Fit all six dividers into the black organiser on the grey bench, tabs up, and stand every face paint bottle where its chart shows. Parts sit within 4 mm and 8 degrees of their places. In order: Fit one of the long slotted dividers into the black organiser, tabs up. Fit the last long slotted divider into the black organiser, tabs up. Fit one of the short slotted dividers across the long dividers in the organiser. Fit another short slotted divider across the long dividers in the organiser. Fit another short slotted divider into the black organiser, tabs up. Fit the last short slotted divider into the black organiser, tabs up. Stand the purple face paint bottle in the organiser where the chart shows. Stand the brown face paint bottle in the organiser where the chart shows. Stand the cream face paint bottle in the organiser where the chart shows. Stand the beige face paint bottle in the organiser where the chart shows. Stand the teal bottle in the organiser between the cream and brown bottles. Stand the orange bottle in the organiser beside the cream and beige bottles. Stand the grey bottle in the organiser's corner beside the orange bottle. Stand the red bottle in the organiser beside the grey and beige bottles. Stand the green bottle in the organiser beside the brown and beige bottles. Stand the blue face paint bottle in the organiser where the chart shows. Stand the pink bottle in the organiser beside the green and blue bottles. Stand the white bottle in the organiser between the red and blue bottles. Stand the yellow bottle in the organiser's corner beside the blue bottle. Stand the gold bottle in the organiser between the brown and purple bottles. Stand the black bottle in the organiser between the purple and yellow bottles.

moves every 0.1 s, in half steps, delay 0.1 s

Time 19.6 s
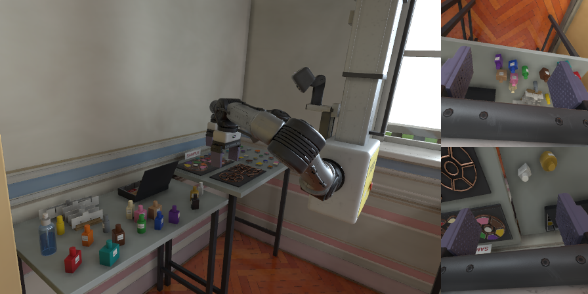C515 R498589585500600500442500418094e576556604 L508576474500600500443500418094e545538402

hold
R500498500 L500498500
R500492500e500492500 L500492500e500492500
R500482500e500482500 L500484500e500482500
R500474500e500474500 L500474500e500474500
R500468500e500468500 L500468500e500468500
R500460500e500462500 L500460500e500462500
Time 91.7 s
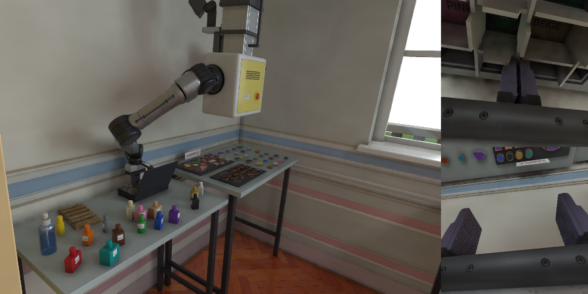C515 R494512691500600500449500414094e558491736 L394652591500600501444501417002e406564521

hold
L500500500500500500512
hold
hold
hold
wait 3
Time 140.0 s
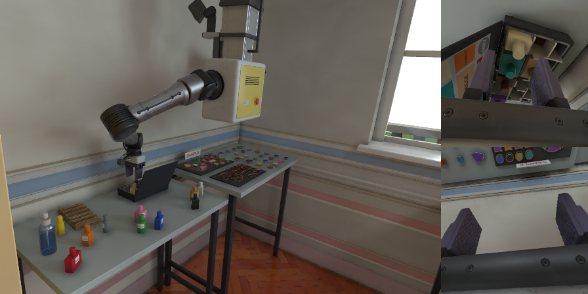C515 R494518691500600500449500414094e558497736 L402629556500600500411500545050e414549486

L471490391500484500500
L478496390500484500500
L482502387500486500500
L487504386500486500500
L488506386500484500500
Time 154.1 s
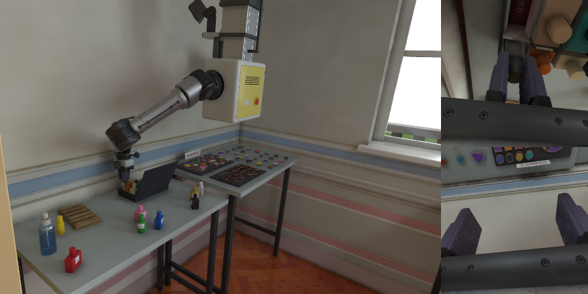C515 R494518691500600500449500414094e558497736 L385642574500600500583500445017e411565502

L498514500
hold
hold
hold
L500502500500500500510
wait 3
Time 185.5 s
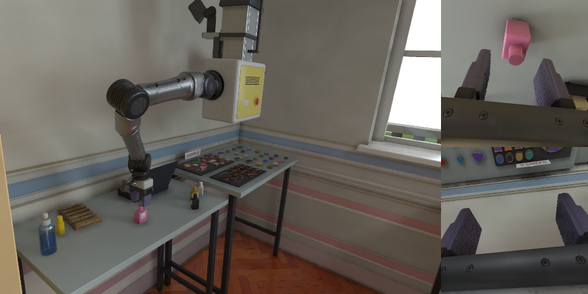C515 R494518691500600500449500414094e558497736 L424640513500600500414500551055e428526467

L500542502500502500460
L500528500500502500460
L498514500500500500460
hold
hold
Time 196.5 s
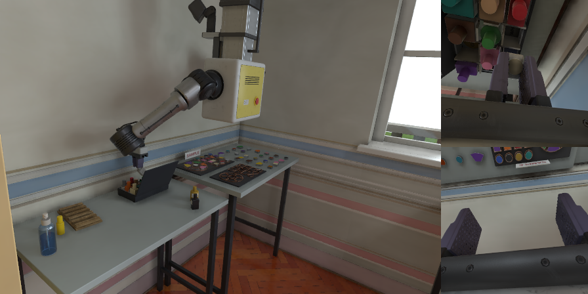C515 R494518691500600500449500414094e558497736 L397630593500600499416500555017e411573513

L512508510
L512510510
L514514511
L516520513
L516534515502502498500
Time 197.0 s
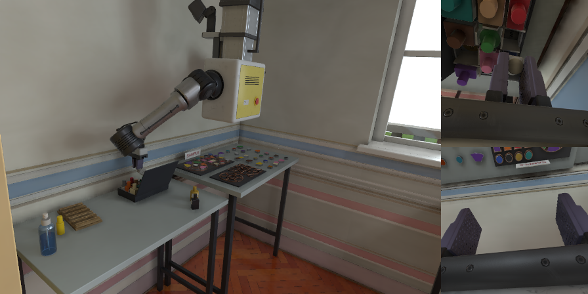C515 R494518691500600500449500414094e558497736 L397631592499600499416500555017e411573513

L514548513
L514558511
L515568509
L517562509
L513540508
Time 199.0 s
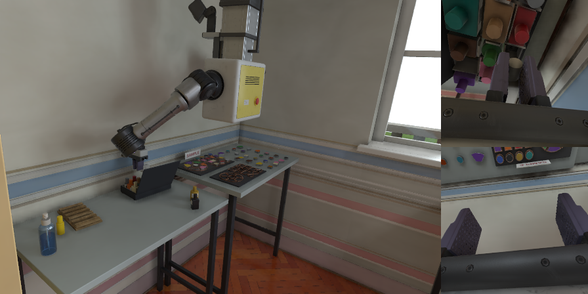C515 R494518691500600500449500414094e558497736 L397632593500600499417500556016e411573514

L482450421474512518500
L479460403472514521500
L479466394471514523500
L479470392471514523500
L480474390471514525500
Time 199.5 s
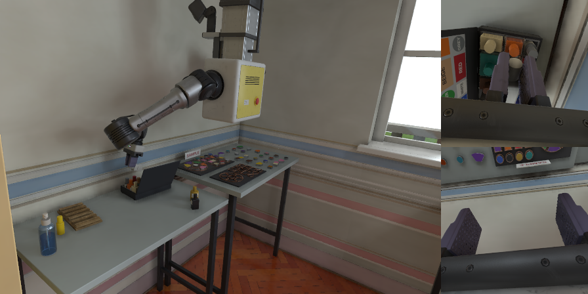C515 R494518691500600500449500414094e558497736 L393621570480595478424499565016e410563502

L481474391473514526500
L483476391473514526500
L485480392473514526500
L490486390475514528500
L496490391476514528500
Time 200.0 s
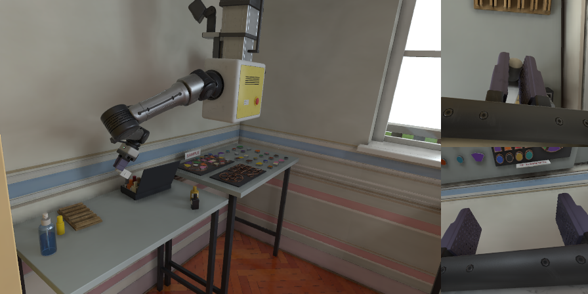C515 R494518691500600500449500414094e558497736 L388615541455580460433500575016e414549486

L505500393476514528500
L513510397476514528500
L526524403478514531500
L535536411478514531500
L543548422480514531500
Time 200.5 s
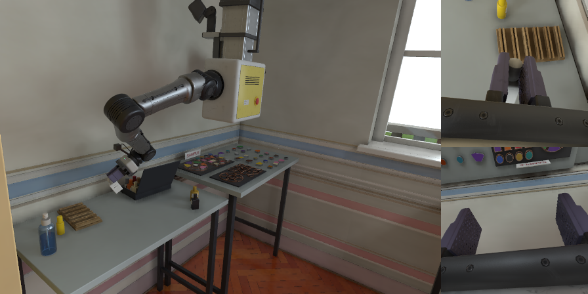C515 R494518691500600500449500414094e558497736 L392617514431555453444500583016e422539474

L545556431480512531500
L547566444482514531500
L545572453482514531500
L534572470484512530500
L521566484489510524500e518576534
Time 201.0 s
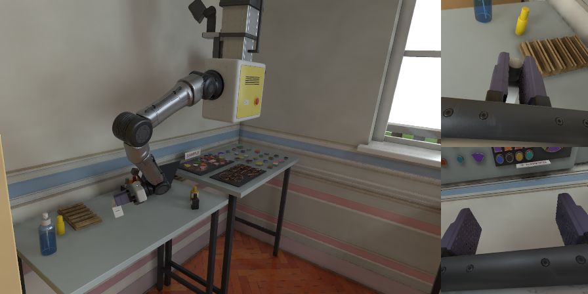C515 R494518691500600500449500414094e558497736 L403634498414524456455500589016e428552475

L509552494494506513500
L502536498
L500522498500498500500
L500514500
hold
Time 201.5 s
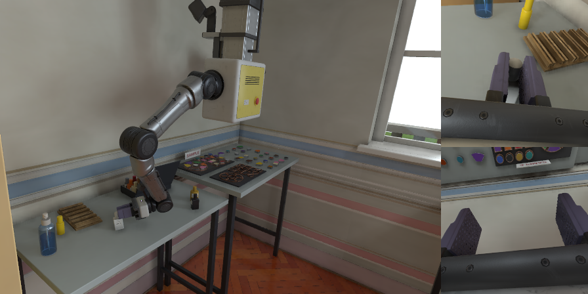C515 R494518691500600500449500414094e558497736 L405644497410514458457500591016e432565481

hold
hold
L500504500501500496510
L500502500
hold
hold
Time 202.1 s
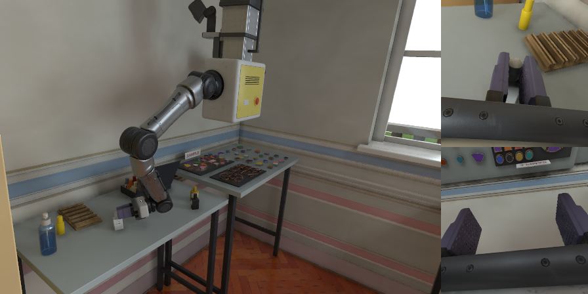C515 R494518691500600500449500414094e558497736 L405644497410514458457500590016e432565481

R500500500
L500498500
hold
hold
hold
L500486500503500494529
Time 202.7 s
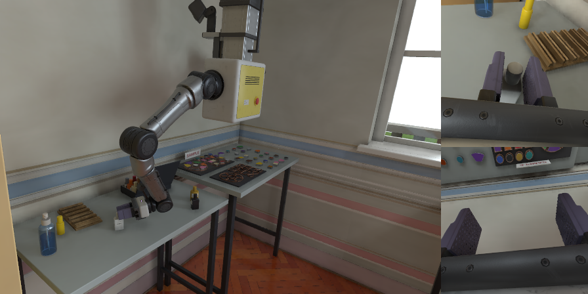C515 R494518691500600500449500414094e558497736 L405644497411515458457500590026e432565481

L500474500506500489500
L500476500510500479500
L500488500514500470500
L502496502516500466500
L502496500517500464500
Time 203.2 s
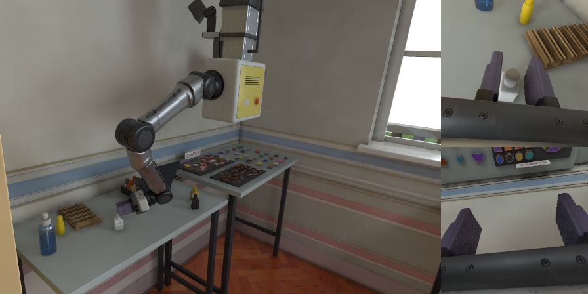C515 R494518691500600500449500414094e558497736 L406640497414531459457500590034e430556476

L502496502517500464500
L502494500517500464500
L502494500516500466500
L502494500516500466500
L502496502517500464500
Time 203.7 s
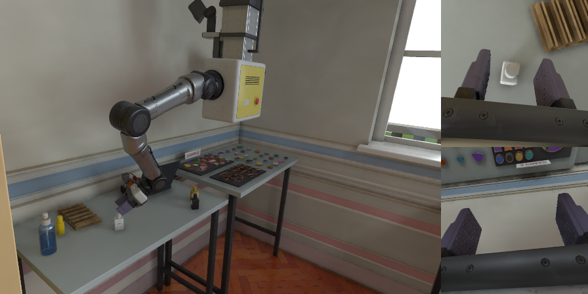C515 R494518691500600500449500414094e558497736 L406639497429562466457500590055e428541471

L500494500517500464500
L498494500516500466500
L498496498516502466500
L498500500517502464500
L496500497517500464500
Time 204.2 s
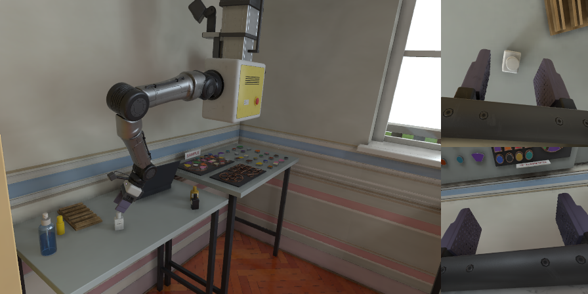C515 R494518691500600500449500414094e558497736 L406638497452585478457500590055e427527467

L496502497517500464500
L496504497517500464500
L498506500517500464500
L500508500514500466500
L500508502514500470500
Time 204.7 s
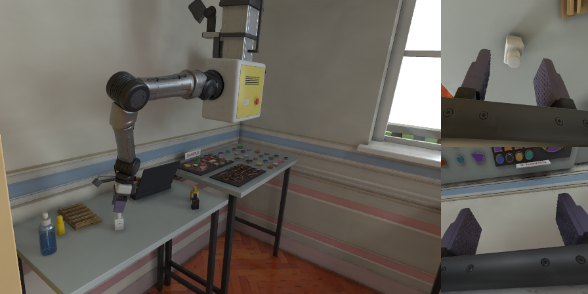C515 R494518691500600500449500414094e558497736 L405638497482598492458500591055e428520466

L502508502513500474500
hold
L502502500503500494500
hold
hold
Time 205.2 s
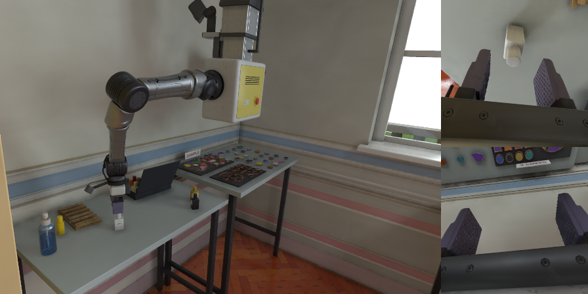C515 R494518691500600500449500414094e558497736 L405640497500600500458500591055e427521466

L504522501498498500460
L508542503498498500460
L507542505500498500460
L502526502500500500460
L498512498500500500460
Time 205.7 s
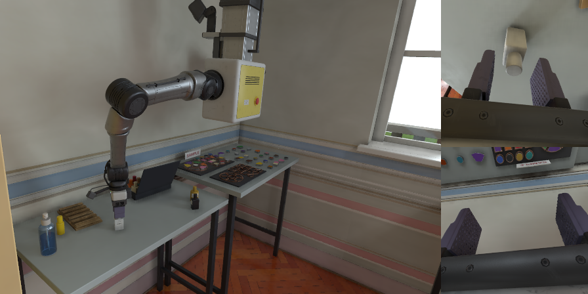C515 R494518691500600500449500414094e558497736 L406646498500600500457500590042e426527468

L500506498500500500467
hold
hold
L500500500
hold
hold
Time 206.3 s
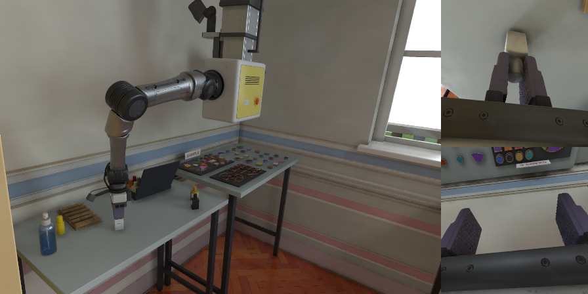C515 R494518691500600500449500414094e558497736 L406648497500600500457500590017e426528468

L497472516500496500500
L494442531500494500500
L491422549500492500500
L488420563500490500500
L490426575500488500500
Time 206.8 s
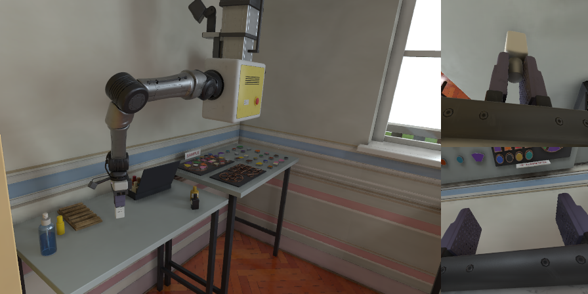C515 R494518691500600500449500414094e558497736 L405636505500600500452500588017e427522467

L489434581500488500500
L490444590502488500500
L488456597502488498500
L489468602500488498500
L491478604500490500500
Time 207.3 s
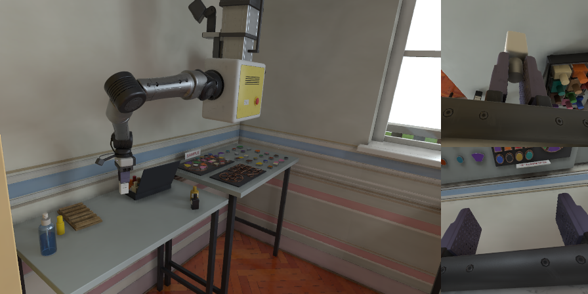C515 R494518691500600500449500414094e558497736 L402620528500600500443500582017e425522468

L493488606500490500500
L493494606500488500500e455570555
L494496609500488500500e456572561
L495496607500490500500e459572568
L501502606500490500500e462570574
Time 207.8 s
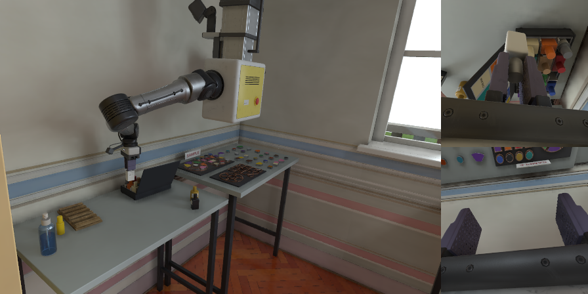C515 R494518691500600500449500414094e558497736 L400618556500600500435500576017e415539480

L500502608502488500500
L502500608502488500500
L503502606500488500500
L507506607500490500500
L508514601500490500500
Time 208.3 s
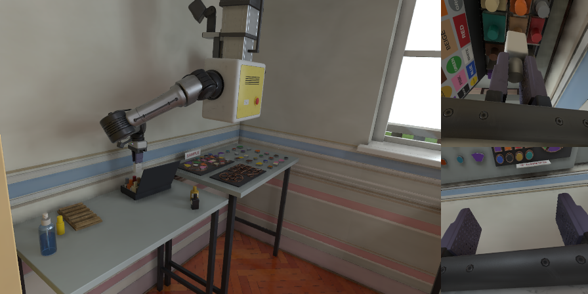C515 R494518691500600500449500414094e558497736 L400618584501600500427500568017e406557501

L507528581500490500500
L506544556500492500500
L503554527
L501552508502498502500
L500534500
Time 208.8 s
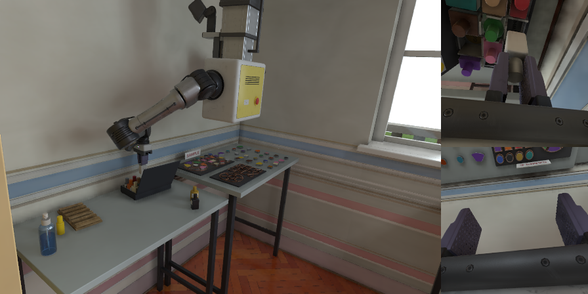C515 R494518691500600500449500414094e558497736 L402628600501600500423500564017e405568519

L500512498500500500500
hold
hold
L500516500
L500536500
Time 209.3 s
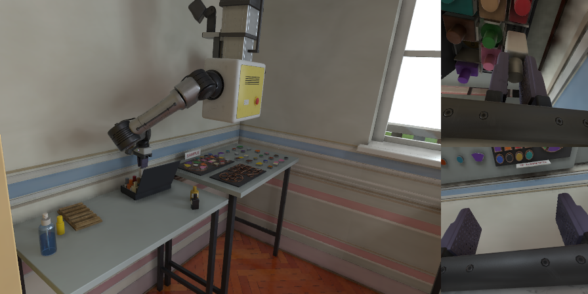C515 R494518691500600500449500414094e558497736 L401631600500600500423500563017e406570520

L502556500
L500562500
L498552500
L500534500
L500516500
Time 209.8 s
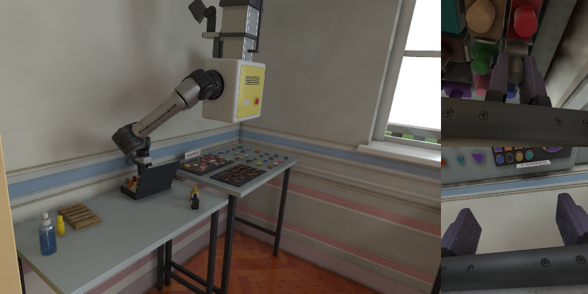C515 R494518691500600500449500414094e558497736 L402645600500600500423500563017e409574522

L500506498
hold
hold
L500500500500500500510
L500500500500500500509
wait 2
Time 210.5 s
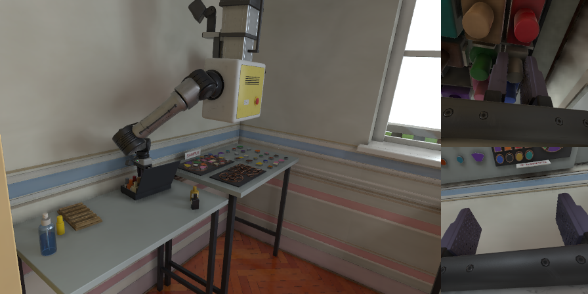C515 R494518691500600500449500414094e558497736 L402646600500600500423500563023e409575522

L500488500
L500462500
L498456500
L498476500
hold
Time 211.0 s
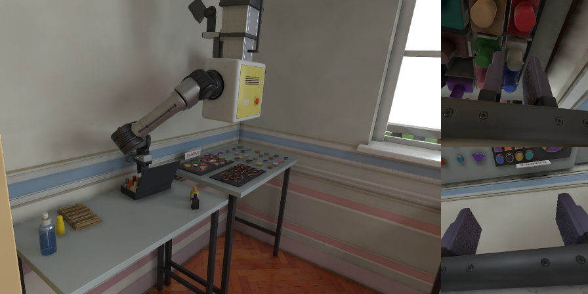C515 R494518691500600500449500414094e558497736 L401640600500600500423500564026e408573521

L502500502
hold
L494488489500498500529
L488468467
L477460439500500500500
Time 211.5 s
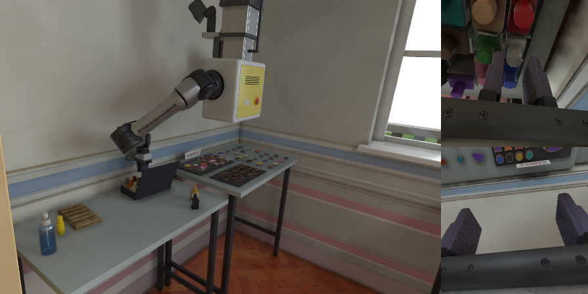C515 R494518691500600500449500414094e558497736 L401639599500600500422500563026e408572520

L467466415
L463478402
L460486399
L460492399
L460494397
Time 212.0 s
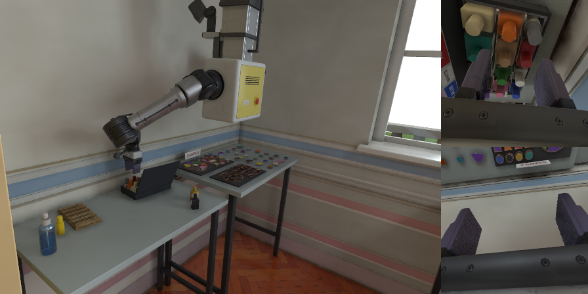C515 R494518691500600500449500414094e558497736 L393631578500600500422500563055e408560501

L460496397
L460496397
L462498397
L462500397
L460498397
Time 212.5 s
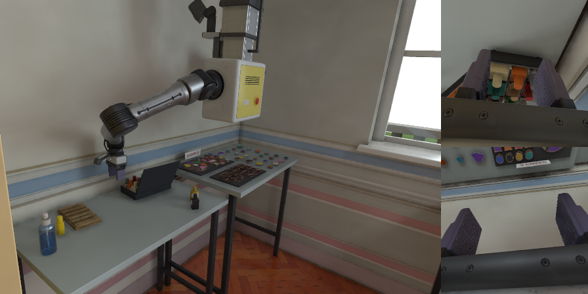C515 R494518691500600500449500414094e558497736 L383630551500600500422500563055e414547485

L460498397
L460498397
L460502397
L460502397
L460504397
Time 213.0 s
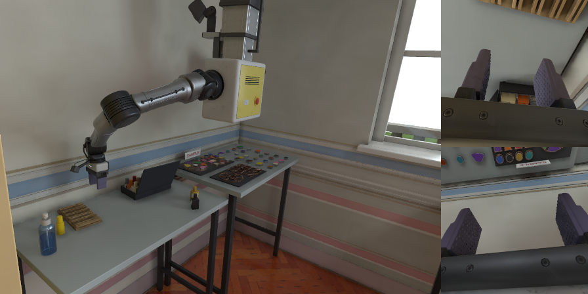C515 R494518691500600500449500414094e558497736 L372630523500600500422500563055e418536476

L460506397
L460508399
L459512401
L461520401
L465532414
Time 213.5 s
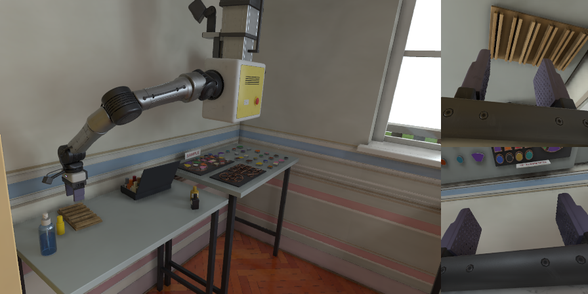C515 R494518691500600500449500414094e558497736 L362632496500600500422500563055e420533474

L473544436e490536523
L486542463
L495522485
L499506496
hold
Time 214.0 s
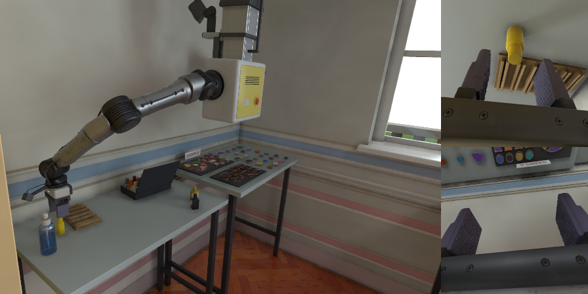C515 R494518691500600500449500414094e558497736 L356640482500600501422500563055e418541478

hold
hold
L500522502500500500460
L501540504500500500460
L503542507500500500460
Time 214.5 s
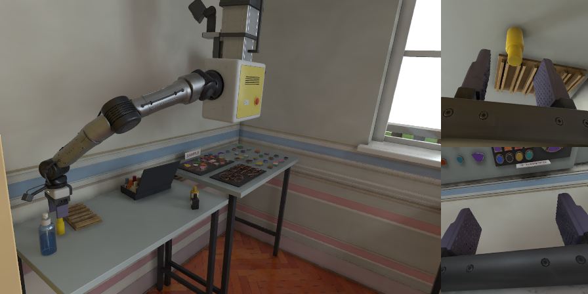C515 R494518691500600500449500414094e558497736 L356641481500600500422500563055e418542478

L500528502
L498512498500500500460
L500504500500500500460
L500500500500500500467
hold
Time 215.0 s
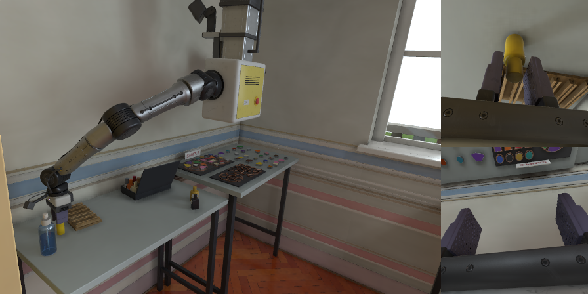C515 R494518691500600500449500414094e558497736 L356648482500600500422500563023e417548482

hold
hold
L503466507
L507432518
L514412535
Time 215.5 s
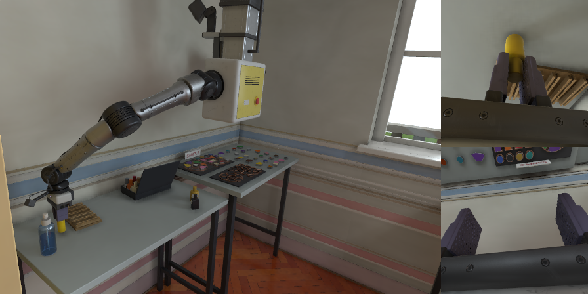C515 R495518691500600500449500414094e558497736 L356644483500600500422500563017e418546480

L526418560500500500500
L536432582
L540448593
L541460599
L544472604
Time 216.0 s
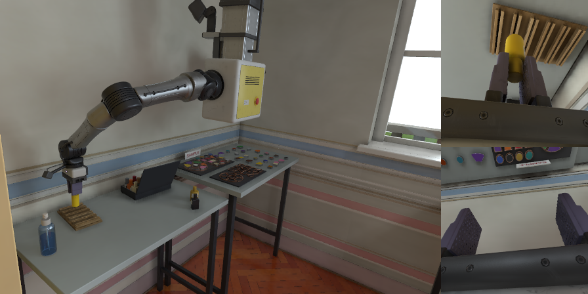C515 R494518691500600500449500414094e558497736 L364625502500600500422500563017e421529472

L546480604
L546484604
L544486604
L544490606
L546492606e476532528
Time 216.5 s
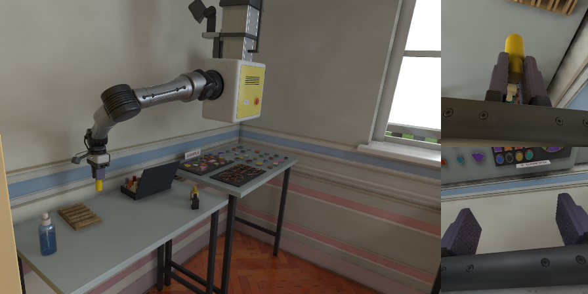C515 R494518691500600500449500414094e558497736 L376620529500600500422500563017e420531474

L548494604
L546492604
L548494604
L548496604
L548496604
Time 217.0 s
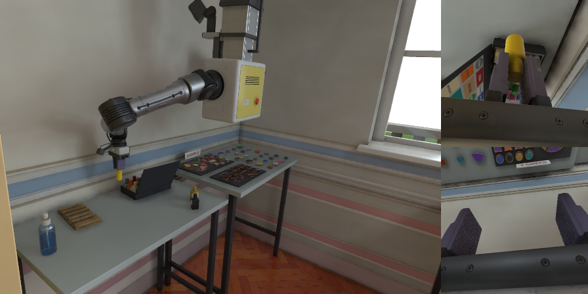C515 R494518691500600500449500414094e558497736 L388619557500600500422500563017e413542483

L548496604
L546496604
L548498604
L548498604
L548498602
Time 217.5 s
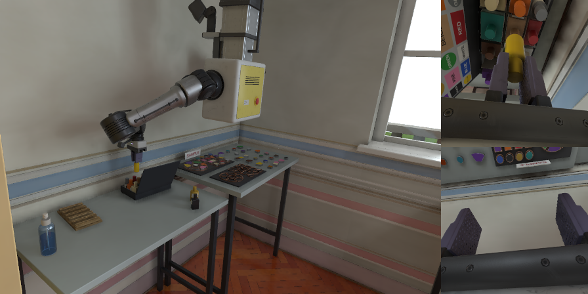C515 R494518691500600500449500414094e558497736 L400618584500600500422500563017e406557501

L546500602
L546506604
L547514600
L538530580
L526544556502500498500
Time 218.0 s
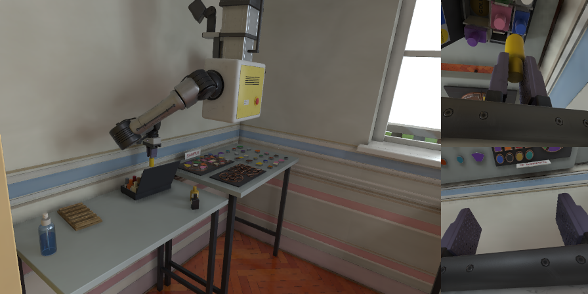C515 R494518691500600500449500414094e558497736 L413620611500600500422500563017e404571527

L513554527
L504554509
L498534500
L498512498
hold
